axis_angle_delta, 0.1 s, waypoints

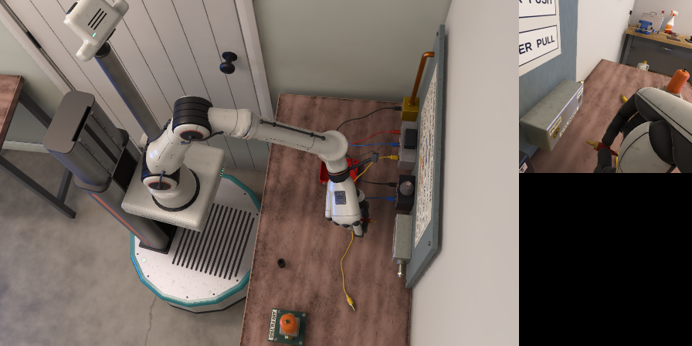R 711 26 79, 41 4 -91, 11 -99 1, 0, tips 24 52 154, 26 78 157, 9 64 89, -14 61 80, -31 59 72. Base. Camera 727 -517 1739, -21 34 -92, 95 29 -11

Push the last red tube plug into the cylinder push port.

position: 1.1 0.3 -0.2; rotation: -0.02 0.03 1.00 2.0; gripper: 0.1; thumb: 0.4 1.8 -0.9; index: 0.4 -1.7 -1.0; middle: 0.0 0.0 0.0; ring: 0.0 0.0 0.0; little: 0.1 0.0 0.0
base: 0.0 0.1 0.0
